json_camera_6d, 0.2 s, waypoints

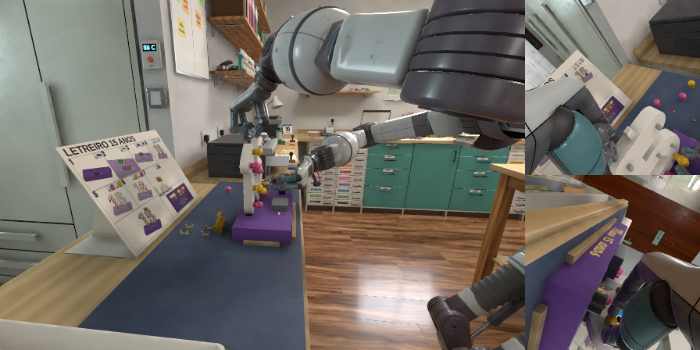R 23 29 847, -98 19 0, 6 27 -96, 4, tips 21 41 153, 24 76 155, 9 56 79. L -42 -101 752, -1 96 27, 85 15 -51, 0, tips 30 -55 100, 26 -60 154, 8 -55 93. Base. Camera 354, 0 -96 -27
{"right": {"position": [0.023, 0.029, 0.847], "rotation": [0.181, 0.943, 0.280, 0.056, 0.274, -0.960], "gripper": 0.004, "thumb": [0.021, 0.041, 0.153], "index": [0.024, 0.076, 0.155], "middle": [0.009, 0.056, 0.079]}, "left": {"position": [-0.042, -0.101, 0.752], "rotation": [0.532, -0.226, 0.816, 0.847, 0.148, -0.511], "gripper": 0.000, "thumb": [0.030, -0.055, 0.100], "index": [0.026, -0.060, 0.154], "middle": [0.008, -0.055, 0.093]}, "base": [0.000, 0.000, 0.000]}

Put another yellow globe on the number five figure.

{"right": {"position": [0.023, 0.030, 0.847], "rotation": [0.182, 0.943, 0.280, 0.054, 0.275, -0.960], "gripper": 0.003, "thumb": [0.021, 0.041, 0.153], "index": [0.024, 0.076, 0.155], "middle": [0.009, 0.056, 0.078]}, "left": {"position": [-0.042, -0.101, 0.752], "rotation": [0.532, -0.227, 0.816, 0.847, 0.148, -0.511], "gripper": 0.000, "thumb": [0.030, -0.055, 0.100], "index": [0.026, -0.059, 0.154], "middle": [0.008, -0.055, 0.093]}, "base": [0.000, 0.000, 0.000]}
